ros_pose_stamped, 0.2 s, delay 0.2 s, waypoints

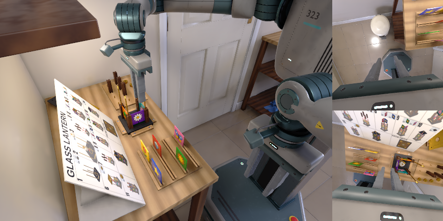R 557 -272 210, 0 0 -100, 10 -100 0, 22. L 407 141 178, 0 0 -100, 6 -100 0, 46. Base. Camera 719 265 630, -33 -67 -66, -90 45 -1
right_pose: {position: {x: 0.5568, y: -0.2717, z: 0.2103}, orientation: {x: -0.999, y: -0.049, z: 0.001, w: 0.002}}
right_gripper: {position: 0.0217}
left_pose: {position: {x: 0.4066, y: 0.1406, z: 0.1779}, orientation: {x: -0.999, y: -0.032, z: 0.001, w: 0.002}}
left_gripper: {position: 0.0455}
base: {forward: 0.0000, left: 0.0000, turn_left: 0.000}

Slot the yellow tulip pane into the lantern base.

right_pose: {position: {x: 0.5635, y: -0.2471, z: 0.1953}, orientation: {x: -0.992, y: 0.127, z: -0.001, w: 0.001}}
left_pose: {position: {x: 0.4065, y: 0.1409, z: 0.1779}, orientation: {x: -1.000, y: -0.030, z: -0.004, w: 0.001}}
base: {forward: -0.0002, left: 0.0002, turn_left: 0.000}
